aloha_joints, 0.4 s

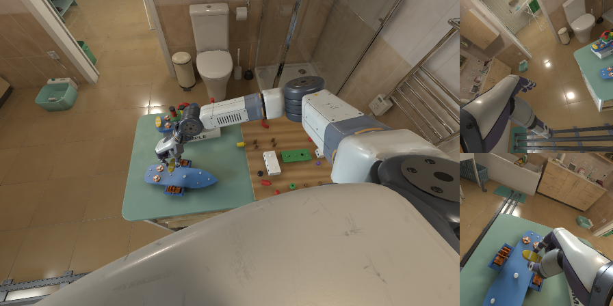R joints 65 23 -95 90 78 -38 6, 472 63 105, -23 11 -97, 46 89 -1, 10, tips 16 29 124, 16 62 126, 7 45 63, -10 43 56, -22 42 51. L joints -48 78 99 113 94 -103 11, 338 506 532, 0 0 -100, -100 0 0, 96, tips 15 12 123, 21 -106 124, 4 -106 125, -13 -107 122, -28 -104 102. Torso joints 873. Base. Head -23 60. Camera 111 -26 707, 46 -19 -87, -39 -92 0
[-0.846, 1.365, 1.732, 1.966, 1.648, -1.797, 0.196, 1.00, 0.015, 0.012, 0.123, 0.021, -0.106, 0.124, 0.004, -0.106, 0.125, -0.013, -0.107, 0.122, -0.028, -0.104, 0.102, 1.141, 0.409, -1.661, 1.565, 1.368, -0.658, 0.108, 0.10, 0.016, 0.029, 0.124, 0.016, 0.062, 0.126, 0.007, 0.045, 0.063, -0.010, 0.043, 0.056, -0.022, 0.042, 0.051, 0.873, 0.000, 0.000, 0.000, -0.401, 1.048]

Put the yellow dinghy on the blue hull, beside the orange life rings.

[-0.845, 1.365, 1.733, 1.965, 1.649, -1.798, 0.196, 1.00, 0.015, 0.012, 0.123, 0.021, -0.106, 0.124, 0.004, -0.106, 0.125, -0.013, -0.107, 0.122, -0.028, -0.104, 0.102, 1.123, 0.144, -1.640, 1.259, 1.401, -0.660, 0.069, 0.00, 0.018, 0.047, 0.119, 0.019, 0.044, 0.120, 0.007, 0.045, 0.063, -0.010, 0.043, 0.056, -0.022, 0.042, 0.051, 0.872, 0.000, 0.000, 0.000, -0.399, 1.048]
